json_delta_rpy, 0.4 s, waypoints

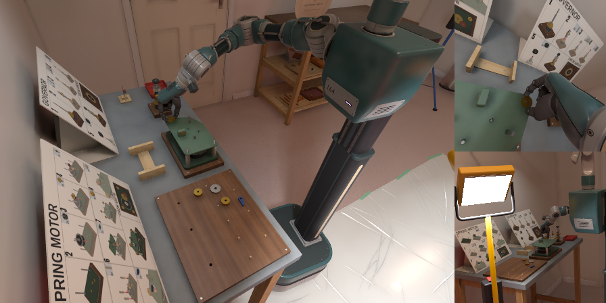R 543 -303 97, -1 1 -100, 98 -21 -1, 8, tips 6 31 125, 25 62 125, 7 45 69, -10 42 62, -21 40 56. Base. Camera 658 471 671, -30 -65 -70, -93 36 7

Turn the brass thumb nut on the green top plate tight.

{"arm": {"position": {"x": -0.5, "y": 0.0, "z": -0.2}, "rotation": {"roll": 0.0, "pitch": 0.1, "yaw": 0.0}, "grip": 0.00, "thumb": {"thumb_x": 12.8, "thumb_y": 12.8, "thumb_z": -4.1}, "index": {"index_x": -8.3, "index_y": -11.5, "index_z": -4.3}, "middle": {"middle_x": 0.0, "middle_y": 0.0, "middle_z": 0.1}, "ring": {"ring_x": 0.0, "ring_y": -0.1, "ring_z": 0.1}, "little": {"little_x": 0.3, "little_y": 0.1, "little_z": 0.1}}, "base": {"forward": 0.3, "left": 0.1, "turn_left": 0.0}}
